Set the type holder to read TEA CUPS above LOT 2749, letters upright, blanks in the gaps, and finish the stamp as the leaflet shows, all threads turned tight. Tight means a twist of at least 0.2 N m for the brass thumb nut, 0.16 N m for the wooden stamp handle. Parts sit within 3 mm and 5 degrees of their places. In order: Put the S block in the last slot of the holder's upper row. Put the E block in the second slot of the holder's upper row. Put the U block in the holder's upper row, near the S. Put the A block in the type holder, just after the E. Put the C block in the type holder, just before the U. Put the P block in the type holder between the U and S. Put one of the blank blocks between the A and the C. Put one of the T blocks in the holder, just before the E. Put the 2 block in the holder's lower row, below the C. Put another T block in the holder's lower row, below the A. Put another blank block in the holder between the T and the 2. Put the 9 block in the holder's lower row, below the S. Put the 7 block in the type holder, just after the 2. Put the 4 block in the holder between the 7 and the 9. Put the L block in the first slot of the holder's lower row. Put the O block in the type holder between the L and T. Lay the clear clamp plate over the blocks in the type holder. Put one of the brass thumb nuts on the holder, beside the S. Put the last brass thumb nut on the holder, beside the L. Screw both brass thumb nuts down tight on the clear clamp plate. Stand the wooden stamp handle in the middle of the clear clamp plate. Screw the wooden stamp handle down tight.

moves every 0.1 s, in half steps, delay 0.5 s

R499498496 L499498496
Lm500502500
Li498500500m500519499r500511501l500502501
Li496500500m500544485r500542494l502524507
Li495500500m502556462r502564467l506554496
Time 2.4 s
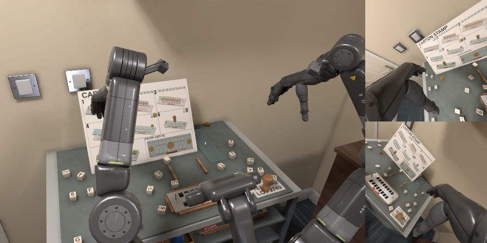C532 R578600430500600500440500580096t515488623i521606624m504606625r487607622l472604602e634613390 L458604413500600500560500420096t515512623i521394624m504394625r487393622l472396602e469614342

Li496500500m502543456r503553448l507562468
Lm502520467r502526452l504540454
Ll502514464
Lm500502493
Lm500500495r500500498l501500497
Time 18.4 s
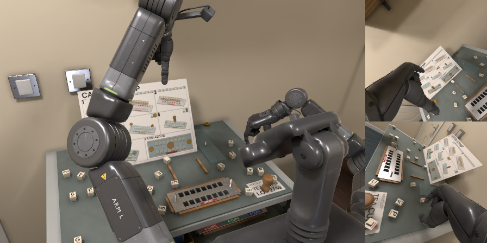C532 R571654465496600500401496514019t515523624i515570625m506543574r490540566l479539560e648639417 L486576424499600506511506401071t515512623i515395624m506457574r490460566l478461560e451590359

L495534478498514499500
L498518486
L499506493500502500500
hold
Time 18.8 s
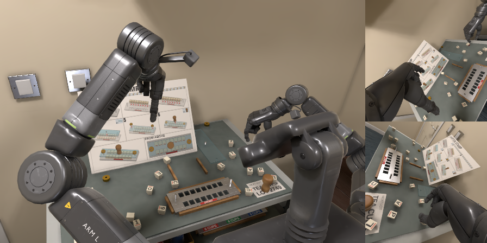C532 R571652466496600500401496514019t515523624i515570625m506543574r490540566l479539560e647639418 L483596412500600502487502401071t515512623i515395624m506457574r490460566l478461560e435601347

hold
hold
hold
L498496495
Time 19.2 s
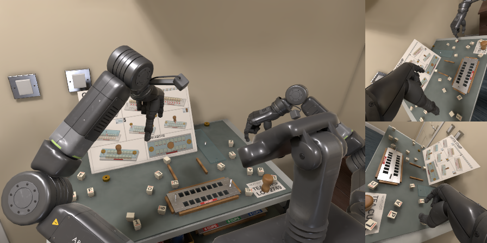C532 R571652466496600500401496514019t515523624i515570625m506543574r490540566l479539560e647639418 L482603408500600501478501402071t515512623i515395624m506457574r490460566l478461560e432606345

hold
L500496496
hold
hold
hold
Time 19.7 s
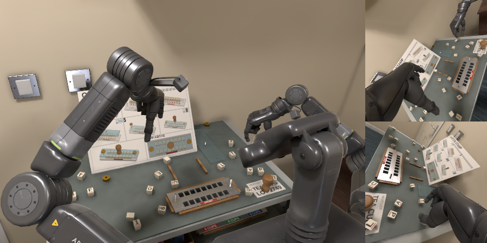C532 R571652466496600500401496514019t515523624i515570625m506543574r490540566l479539560e647639418 L482603408500600500478500402071t515512623i515395624m506457574r490460566l478461560e432606345

L499498497 B507500500
B519499500
B529498500
B529498501
B519499501
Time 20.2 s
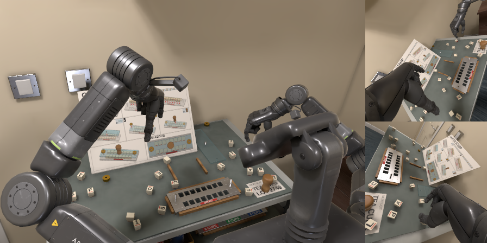C532 R571652466496600500401496514019t515523624i515570625m506543574r490540566l479539560e647639418 L482603408500600501478500402071t515512623i515395624m506457574r490460566l478461560e432606345

hold
R505486480
hold
hold
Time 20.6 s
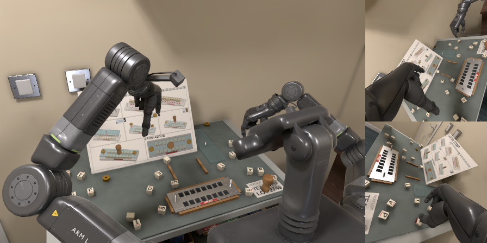C532 R567653476496600500401496514019t515523624i515570625m506543574r490540566l479539560e644639427 L479603418500600500478500402071t515512623i515395624m506457574r490460566l478461560e429606354

hold
L496502509498500499500
hold
hold
